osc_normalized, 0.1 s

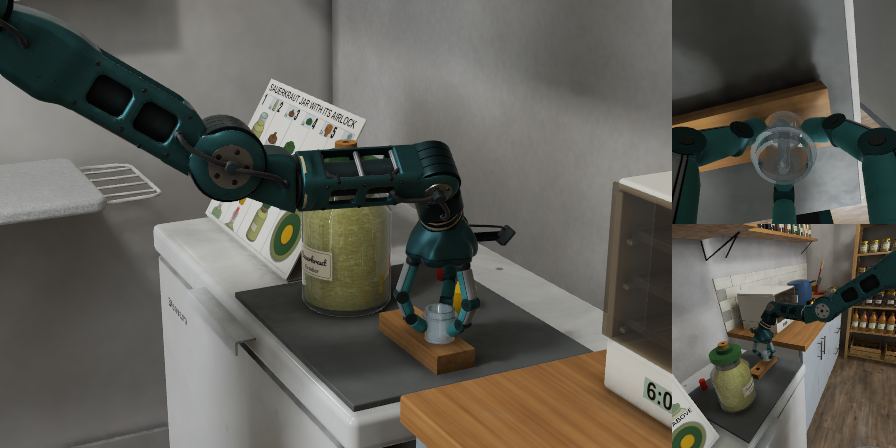R 658 40 66, 0 0 -100, -59 -81 0, 33, tips 0 -25 151, 21 12 151, -22 13 151. Base. Camera 116 -1259 663, 28 91 -31, 96 -29 -1

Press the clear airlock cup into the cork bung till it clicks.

[0.000, 0.000, 0.023, 0.000, 0.000, 0.000, 0.75, 0.000, 0.000, 0.000, 0.000, 0.000, 0.000, 0.000, 0.000, 0.000, 0.000, 0.000, 0.000]
